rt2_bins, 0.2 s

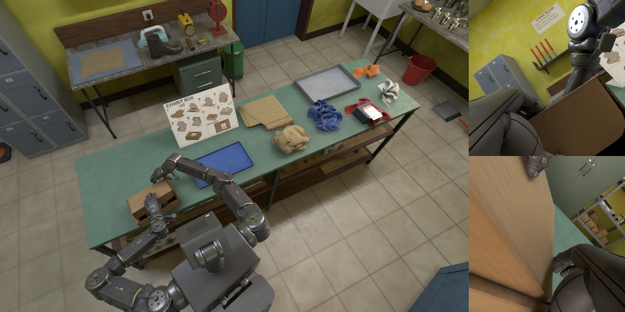R 664 -46 883, 9 0 -100, 39 92 4, 81, tips 12 -11 103, 17 89 104, 3 89 105, -11 90 102, -23 85 87. L 548 38 944, 57 -25 -78, -80 6 -60, 48, tips 11 -11 105, 18 -71 106, 4 -72 105, -10 -72 102, -23 -69 92. Base. Camera -106 30 2177, 42 -33 -85, -63 -77 -1

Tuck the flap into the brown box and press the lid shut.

0 131 128 130 128 128 128 0 128 128 128 128 128 128 128 128 128 128 128 128 128 128 128 124 128 121 128 126 128 150 128 128 128 128 129 128 128 129 128 128 128 128 128 128 128 128 128 128
